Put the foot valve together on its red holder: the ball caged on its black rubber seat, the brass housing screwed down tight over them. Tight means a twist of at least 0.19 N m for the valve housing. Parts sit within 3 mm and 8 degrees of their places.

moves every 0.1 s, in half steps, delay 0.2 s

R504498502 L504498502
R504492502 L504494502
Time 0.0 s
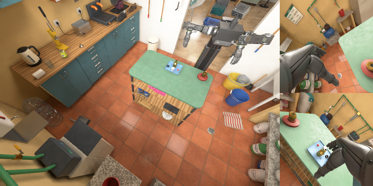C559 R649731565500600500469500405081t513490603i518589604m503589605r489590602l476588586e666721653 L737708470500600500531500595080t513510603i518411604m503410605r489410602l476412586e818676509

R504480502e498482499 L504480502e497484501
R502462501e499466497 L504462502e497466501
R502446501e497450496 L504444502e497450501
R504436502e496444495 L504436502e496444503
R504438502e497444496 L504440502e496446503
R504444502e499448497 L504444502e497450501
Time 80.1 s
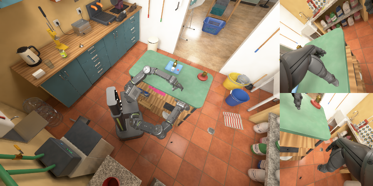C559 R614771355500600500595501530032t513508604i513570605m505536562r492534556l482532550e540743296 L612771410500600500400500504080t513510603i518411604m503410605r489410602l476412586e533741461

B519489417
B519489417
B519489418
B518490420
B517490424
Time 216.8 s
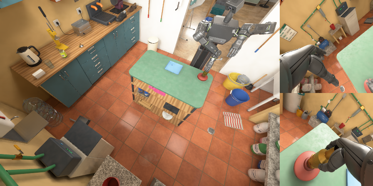C559 R707761485500600500446500416043t512511604i518567605m503567605r490561602l477563592e659680532 L703674456500600500552500585080t513510603i518411604m503410605r489410602l476412586e786644500

R500498500500490500500t500499500i500501500r500501500l500501500
R501500503502482501500t500499500i500502500m500502500r500502500l500502500
R501500503502450501500t500499500i500503500m500503500r500503500l500503500
R499500502500416500500t500498500i500503500m500503500r500504500l500504500e453482534
R499498502500388500500t500496500i500504500m500504500r500510500l500507500
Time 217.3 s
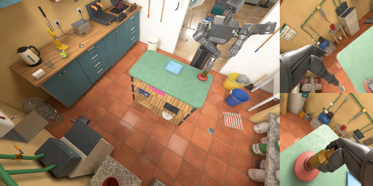C559 R708761485500600500456500410048t512509604i518570606m503569605r490563602l477565592e657680533 L704674456500600500552500585080t513510603i518411604m503410605r489410602l476412586e787644500

R498498504498376499500t501496500i500502500
R499498506501372498500t501498500l501504500e450482543
R499498506501376498500t501500500e468482531
R501496503499400497500l500502500e490476515
R503496499497426496500l499502499
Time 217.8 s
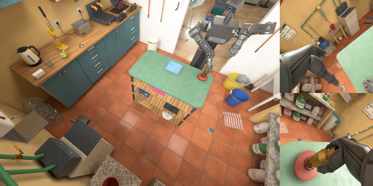C559 R707762485499600502538502408055t513505604i518573606m503573605r490573602l477573592e647675541 L703674456500600500552500585080t513510603i518411604m503410605r489410602l476412586e787644500

R503496499497446496500e539452487
R501496498496456498500
R502496496496460498500e478534507
R502498501498454499500
R500500504500430500500
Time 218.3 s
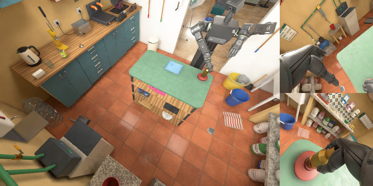C559 R707761485500600500574500432055t513505604i518573606m503573605r490573602l477572593e649670541 L704674456500600500552500585080t513510603i518411604m503410605r489410602l476412586e787644500

R497500505500404500500
R497498505499384497500
R500498504500376496500
R504498502500372496500e567556447
R505498503499378497500
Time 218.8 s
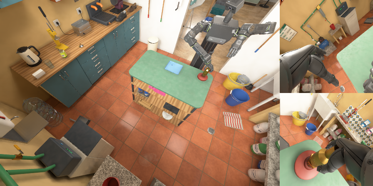C559 R707761485499600500600501491055t513505604i518573606m503573605r490573602l477572593e643695542 L703674456500600500552500585080t513510603i518411604m503410605r489410602l476412586e787644500

R506496501498412499500
R504498502500452500500
R501498503499482502500
hold
hold
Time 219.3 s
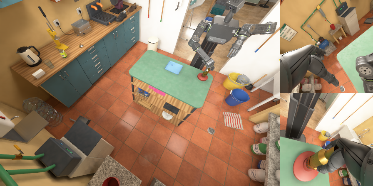C559 R707761485501600500589499546055t513505604i518573606m503573605r490573602l477572593e654699535 L704674456500600500552500585080t513510603i518411604m503410605r489410602l476412586e787644500

hold
Rt500506500i500497499m501495500r500495500l500499499
Rl500499499
Ri500496500m500495500r500495500l499500499
Rt500505500i500494500m500495500r500495500l499502499
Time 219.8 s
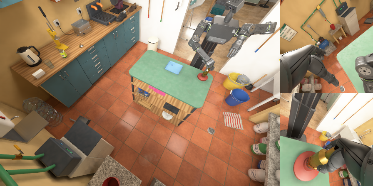C559 R707761485500600500589500547048t513509604i518570605m504569605r490569602l478569593e654699534 L703674456500600500552500585080t513510603i518411604m503410605r489410602l476412586e787644500

Rt500499500m499500500r499495500l499502498
Rt500504500i500499500m500499500l499499498
Rt500511499i500496500m500498499l500496498
Rt501517498i500493500m501496499
R501500503500522500500t501517497i500492499m500495499e487494507
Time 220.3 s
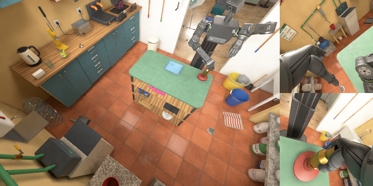C559 R707761485500600500589500546045t513510604i518569605m503568605r489564602l477567592e654699534 L704674456500600500552500585080t513510603i518411604m503410605r489410602l476412586e787644500

R501500503500562500500t501517497i500490499m500493499r500498500l500498500
R501500503500600500500i499490499e434474547
R501498503500620500500
R501498503500626500500
R502500501500622500500e478408525
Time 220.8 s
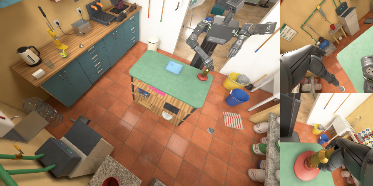C559 R707761485499600500599501512043t513512604i518568605m503567605r489562602l477564591e648697538 L703674456500600500552500585080t513510603i518411604m503410605r489410602l476412586e787644500

R504500500499610497500
R504498502497584496500e547370484
R504498502499558497500
R503500506504540497500e550426483
R503500504503536499500e505492498
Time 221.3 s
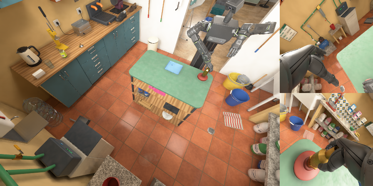C559 R707761485500600500579500439043t513511604i518568605m503567605r489562602l477564591e645677542 L703674456500600500552500585080t513510603i518411604m503410605r489410602l476412586e786644500

R503500504500536500500
R500498500497536501500e455562517
R500498500497536501500
R500500500500554500500
R502500501500584500500
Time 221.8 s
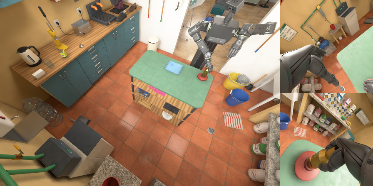C559 R707761485500600501561500421043t511512604i518568605m503567605r489562602l477564591e646673542 L703674456500600500552500585080t513510603i518411604m503410605r489410602l476412586e787644500

R500500500500612500500e503566486
R500498500499626502500e536548462
R500498500499632502500t504517498m501494499e566514444
R502500501499632502500e595472433
R502498501499606502500e595456442
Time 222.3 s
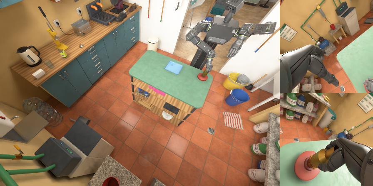C559 R707761485501600501500501400043t512512604i518568605m503567605r489562602l477564591e644686542 L703674456500600500552500585080t513510603i518411604m503410605r489410602l476412586e787644500

R502498501498564504500
hold
hold
R499498502502504501500
hold
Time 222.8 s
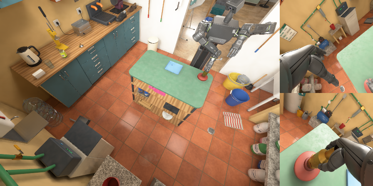C559 R707761485500600499446500416043t512511605i518567605m503567605r489562602l477564591e659681532 L703674456500600500552500585080t513510603i518411604m503410605r489410602l476412586e786644500

hold
hold
R502500501500496500500t501513498i499494499m501497499
R502500501500494500500t500504500i500498500m500499500
R502500501500490500500t500499500i500501500m500501500r500501500l500501500
R500498500500482500500t500499500i500501500m500501500r500502500l500502500
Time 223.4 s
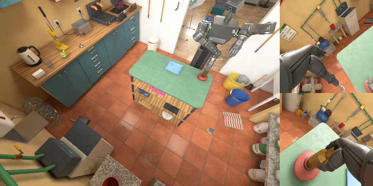C559 R707761485500600500446500416044t513511605i518568605m503567605r489562602l477564591e659681532 L703674456500600500552500585080t513510603i518411604m503410605r489410602l476412586e786644500

R500498500500450500500t500498500i500502500m500502500r500503500l500503500e472486519
R499498502500414500500t500498500i500503500m500503500r500503500l500503500
R498500504500388500500t500495500i500505500m500505500r500507500l500506500e443474544
R497498505498376499500i500503500r500509500l500509500
R499498506498372499500t500498500e452480543
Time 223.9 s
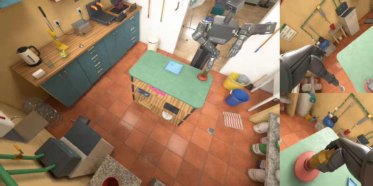C559 R708761485500600501476501403051t513507605i518571605m503570605r489565602l477567591e652678536 L704674456500600500552500585080t513510603i518411604m503410605r489410602l476412586e787644500

R500498504499376497500t500501500l500503500e467480532
R501496503499398497500e492474514
R502496501497424496500
R501496498496446498500e536452487
R502496496496456498500
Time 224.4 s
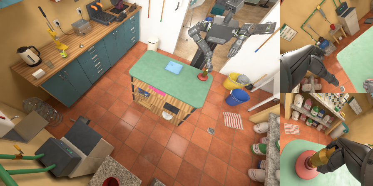C559 R707762486499600502556502417055t513505605i518573605m503573605r489573602l477575592e647673542 L703674456500600500552500585080t513510603i518411604m503410605r489410602l476412586e787644500

R502496496498458499500
R504498502498452499500
R500500504500426500500
R497500505500402500500
R497498505501382498500
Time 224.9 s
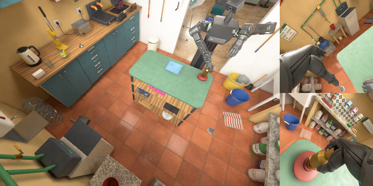C559 R708761485500600500579500438055t513505605i518573605m503573605r489573602l477575592e646676542 L704674456500600500552500585080t513510603i518411604m503410605r489410602l476412586e787644500

R500498504500374496500e538590466
R504498502500370496500e570550444
R505498503499380497500
R505496503499416497500
hold
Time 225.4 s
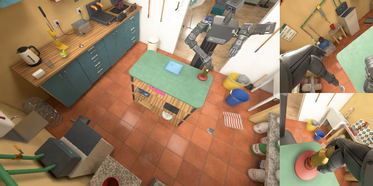C559 R707762485500600500599500512055t513505605i518573605m503573605r489573602l477575592e647698540 L703674456500600500552500585080t513510603i518411604m503410605r489410602l476412586e786644500

R501498503499484502500
hold
hold
Rm500499500r500499500
Rt500504500i500495500m500495500r500495500l500495500
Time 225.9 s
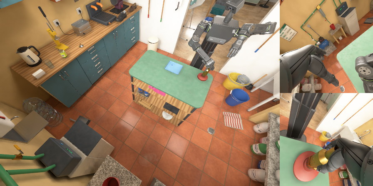C559 R707761485501600500588499547055t513505605i518573605m503573605r489573602l477575592e654699534 L703674456500600500552500585080t513510603i518411604m503410605r489410602l476412586e787644500

hold
Rt500504500i500495500m500495500r500495500l500496500
Rt499504500i500500499m500495500r500495500l500496500
Rt499504500i500501500m500495500r500495500l500495500
Rt499500500i500499500m501500500
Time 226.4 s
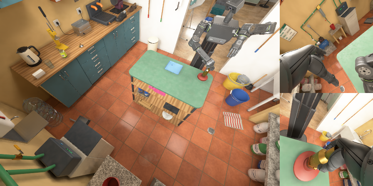C559 R707761485500600500588500547046t513509605i518569605m503567605r489567602l477569592e654699534 L703674456500600500552500585080t513510603i518411604m503410605r489410602l476412586e787644500

Rt500506499i500495500m501498499
Rt501513499i500492500m500496499l500499500
Rt501517498i500491500m500494499
Rt501515498i499491499
R501500503500526500500t501517497i499489499m500492499r500497500l500497500
R501500503500566500500e454488532
R501500503500602500500l500498500
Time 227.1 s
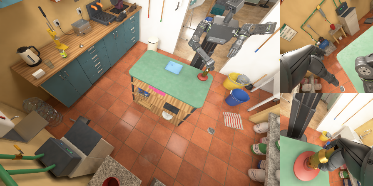C559 R707761485500600500588500547043t513512605i518568606m503567605r489563602l477564592e654699535 L703674456500600500552500585080t513510603i518411604m503410605r489410602l476412586e787644500

R499500502500622500500m500494499e433454553 Le495506497
R499498502500626500500
R502500501498624499500
R504500502499608497500e518374500
R504498502498582495500
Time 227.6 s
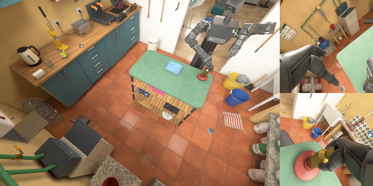C559 R707761485498600500597502475043t513512605i518568606m503567606r489560602l477562592e642688543 L703674456500600500552500585080t513510603i518411604m503410605r489410602l476412586e786645500

R503498504500558496500e570380474
R503500506503542499500e536444487
R502498505502536501500e496500503
R501498503500536500500e468538513
R499498502498538499500t505517497
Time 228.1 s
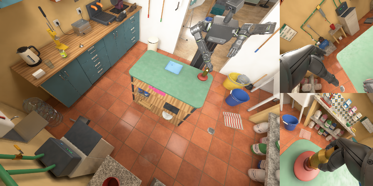C559 R707761485500600501572500430043t511511604i518567606m503566606r489560602l477562592e650670541 L704674456500600500552500585080t513510603i518411604m503410605r489410602l476412586e786644500

R501498503498544499500
R501500503500568500500e477564506
R502500501500596500500
R502498501499618502500e515560476
R502498501499630502500
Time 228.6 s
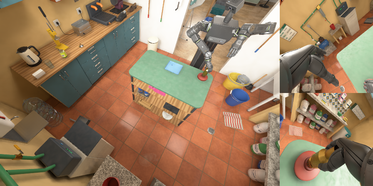C559 R707762485500600501544501410043t513512604i518568606m502567606r489560602l477562592e643681543 L703674456500600500552500585080t513510603i518411604m503410605r489410602l476412586e787644500

R504498500499632502500e572510441
R504498500499626502500e596470435
R502498501499590502500e586458448
R502498501
R502498501501520503500
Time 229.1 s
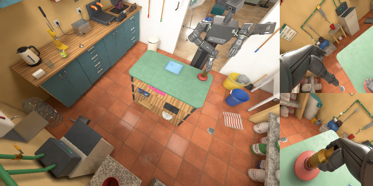C559 R707762485501600500458501409043t513511604i518568606m502566606r489560602l477562592e656683533 L703674456500600500552500585080t513510603i518411604m503410605r489410602l476412586e786645500

hold
hold
hold
R502498501500496500500t501509499i500495499m501497499
R502498501500494500500t499500500i500501500m500501500
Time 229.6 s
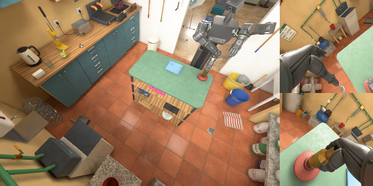C559 R707761485500600500446500416043t513511604i518567606m502566606r489560602l477562592e659681532 L703674456500600500552500585080t513510603i518411604m503410605r489410602l476412586e786644500

R502498501500490500500t500499500r500501500l500501500
R502498501502482501500t500499500i500502500m500502500r500502500l500502500
R501498503502450501500t500499500i500502500m500502500r500503500l500503500
R499500502500414500500t500498500i500503500m500503500r500504500l500504500e453482534
R498500504500388500500t500495500i500504500m500506500r500510500l500510500
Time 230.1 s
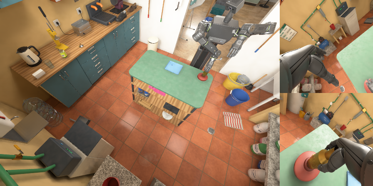C559 R708761485500600500452500412047t512509604i517569606m502568606r489562602l477563592e658681532 L703674456500600500552500585080t513510603i518411604m503410605r489410602l476412586e787644500

R498498504498376499500m501505500r500510500l500510500
R499498506501372498500t500498500m501503500e453482541
R500498504501376498500e467478532
R501496503499398497500t500501500e490476515
R502496501497424496500
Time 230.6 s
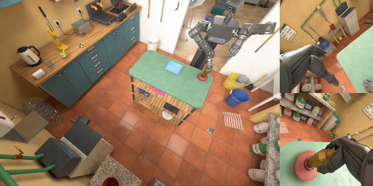C559 R707762485499600502538502408057t512504604i517573606m503574606r489573602l477575592e647676541 L703674456500600500552500585080t513510603i518411604m503410605r489410602l476412586e787644500

R501494498497444496500e531456489
R502496496496454498500
R502496496496456498500
R503498499498444499500
R498500504500420500500
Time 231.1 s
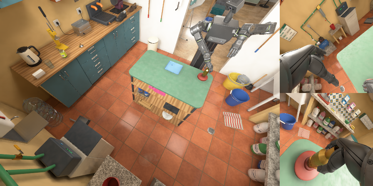C559 R708761485500600500575500434056t512505604i517573606m503574606r489573602l477575592e648672541 L704674456500600500552500585080t513510603i518411604m503410605r489410602l476412586e787644500

R497498505501398498500
R497498505499382497500e513606484
R502498505500374496500
R505498503499372497500e573546444
R505498503499386497500e578522442
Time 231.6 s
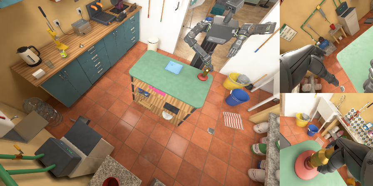C559 R707762485499600500600501497056t512505604i517574606m503574606r489573602l477575592e644696541 L703674456500600500552500585080t513510603i518411604m503410605r489410602l476412586e787644500

R504498502499424497500
R504498502500462500500
hold
hold
hold
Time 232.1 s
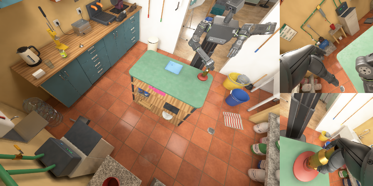C559 R708761485501600501588499547056t512505604i517574606m503574606r489573602l477575592e654699534 L704674456500600500552500585080t513510603i518411604m503410605r489410602l476412586e787644500

Rt500502500i500499500m500498500r500498500l500499500
Rt500506500i500496500m500495500r500495500l500496500
Rr500495500l500496500
Rt500505500i500496500m500495500r500495500l500496500
Rt500505500i500496500m500494500r500495500l500496500
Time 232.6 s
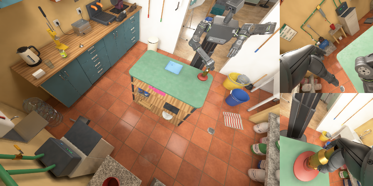C559 R708761485501600500588499547048t512509604i517570606m503570606r489569602l477571592e655699534 L703674456500600500552500585080t513510603i518411604m503410605r489410602l476412586e787644500

Rt500499500i500496500m500494500r500495500l500496500
Rt501502500i500499500m500499499l500496500
Rt501509500i500497500m500498499
Rt501517498i500494499m500497499
Rt501518497i500493499m500496499
R500498504500502500500t501518497i500491499m500493499r500498500l500498500
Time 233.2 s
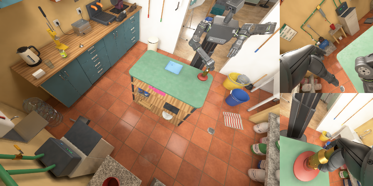C559 R708761485500600500588499547044t512511605i518568606m503567605r489563602l477565592e655698534 L704674456500600500552500585080t513510603i518411604m503410605r489410602l476412586e787644500

R500498504500534500500i500490499
R501500503499574502500e450486535
R501500503499608502500
R500500504500624500500e435452549
R501498503499626497500
